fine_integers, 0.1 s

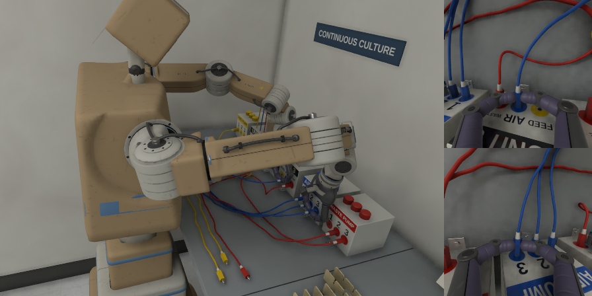R 498 -156 34, -1 28 -96, 1 96 28, 6, tips 0 -12 129, 0 11 130. L 501 17 34, -1 -27 -96, 1 96 -27, 5, tips 0 11 129, 0 -10 130. Base. Camera -66 -773 635, 34 82 -46, 93 -35 7
49779,-15566,3388,-58,-31008,-4387,591,0,-1190,12887,0,1061,12966,50079,1698,3368,-104,-31041,4335,503,0,1140,12882,0,-1023,12978,0,0,0

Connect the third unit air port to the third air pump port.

50833,-15556,3507,-63,-31091,-4420,0,0,920,11184,0,-2141,10066,50838,1820,3445,-82,-31095,4336,0,0,-961,11180,0,2176,10077,28,-2,1
